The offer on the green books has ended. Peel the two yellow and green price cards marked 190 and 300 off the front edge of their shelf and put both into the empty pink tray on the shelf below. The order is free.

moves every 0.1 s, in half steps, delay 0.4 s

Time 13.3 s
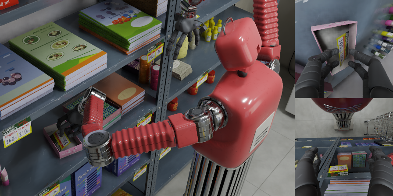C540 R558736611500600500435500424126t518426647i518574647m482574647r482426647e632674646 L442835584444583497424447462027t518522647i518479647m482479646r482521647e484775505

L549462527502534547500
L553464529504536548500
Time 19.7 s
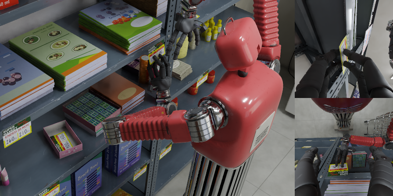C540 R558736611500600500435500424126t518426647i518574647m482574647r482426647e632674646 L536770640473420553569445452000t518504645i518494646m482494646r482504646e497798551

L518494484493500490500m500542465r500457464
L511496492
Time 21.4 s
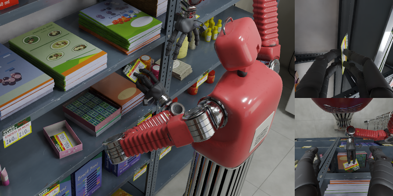C540 R558736612500600500435500424126t518426647i518574647m482574647r482426647e632674646 L513787629426463556523408469000t518503645i518494646m482493646r482503645e501810536

L404546442491476447500e486482454
L404546440491474447500e485478456
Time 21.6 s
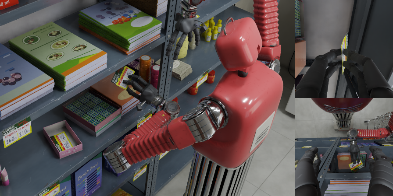C540 R558736611500600500435500424126t518426647i518574647m482574647r482426647e632674646 L502794624416479551507404472000t518503645i518494646m482493646r482503645e502813529

L405544438491474449500t500471480i500546458r500460467
L404544435491472449500
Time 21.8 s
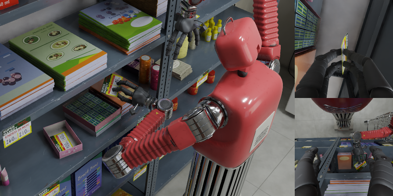C540 R558736611500600500435500424126t518426647i518574647m482574647r482426647e632674646 L491800618410498544489404474000t518503645i518494646m482493646r482503645e501813523

L409542435491472449500e483472470
L411542436492470452500e482468478
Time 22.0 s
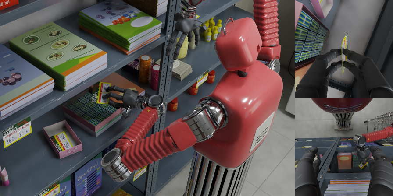C540 R558736611500600500435500424126t518426647i518574647m482574647r482426647e632674646 L480806612408517536473407475000t518503645i518494646m482493646r482503645e500811518

L412540439491470454500
L422538446493472459500
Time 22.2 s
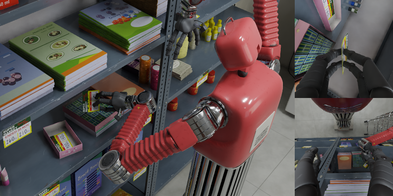C540 R558736611500600500435500424126t518426647i518574647m482574647r482426647e632674646 L470812605410535526459413475000t518503645i518494646m482493646r482503645e498809513

L443528460495478469500
L464518474496486480500
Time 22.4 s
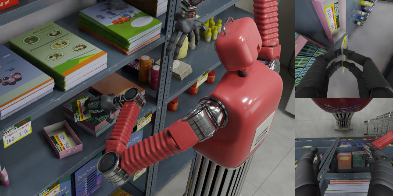C540 R558736611500600500435500424126t518426647i518574647m482574647r482426647e632674646 L460817598416552516446420472000t518503645i518494646m482493646r482503645e497806510

L482508487498494490500
Lt500472480i500546457m500544461r500460468
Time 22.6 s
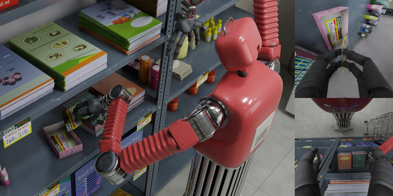C540 R558736611500600500435500424126t518426647i518574647m482574647r482426647e632674646 L451822591425566505437430468000t518503645i518494646m482493646r482503645e495803508

hold
L503496499
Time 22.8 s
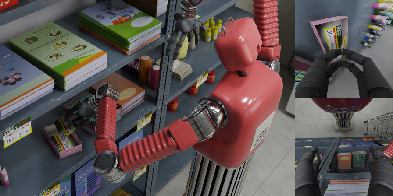C540 R558736611500600500435500424126t518426647i518574647m482574647r482426647e632674646 L444826586433574497431437463000t518503645i518494646m482493646r482503645e494802509

hold
hold
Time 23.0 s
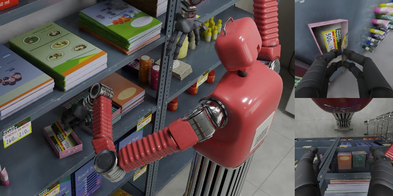C540 R558736611500600500435500424126t518426647i518574647m482574647r482426647e632674646 L442828584437577495430440462000t518503645i518494646m482493646r482503645e494801509

L498508499503498495500
L496518498505498489500
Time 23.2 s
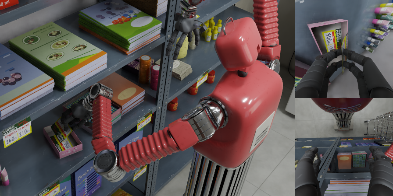C540 R558736611500600500435500424126t518426647i518574647m482574647r482426647e632674646 L442828584437577495430440462000t518503645i518494646m482493646r482503645e494801509

L492528498507498486500
L488532497508500484500
